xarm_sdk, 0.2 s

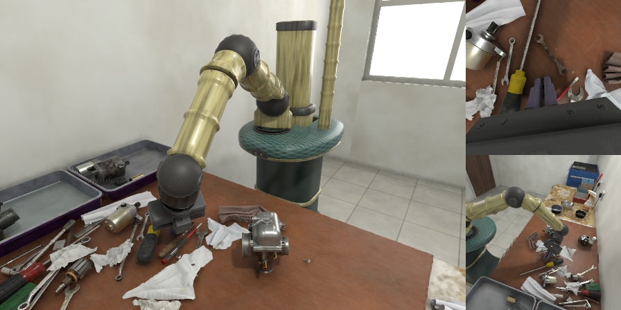R 600 61 16, -22 -45 -87, -90 44 0, 6. Camera 924 500 437, -71 -57 -41, -61 79 -3
arm.set_servo_cartesian([600.4, 61.4, 15.9, -179.9, -29.7, -116.2])
arm.set_gripper_position(48)

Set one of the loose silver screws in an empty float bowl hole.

arm.set_servo_cartesian([601.2, 63.7, 40.5, -179.9, -29.6, -116.2])
arm.set_gripper_position(27)
